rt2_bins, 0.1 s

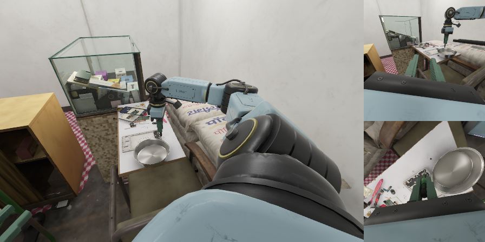R 393 -545 808, 1 0 -100, -39 92 0, 12. L 458 -69 873, 27 -96 0, -93 -26 -26, 30. Camera 60 -79 1236, 36 -74 -57, -90 -44 0

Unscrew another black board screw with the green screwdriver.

0 128 128 128 128 128 128 254 128 128 128 128 128 128 184
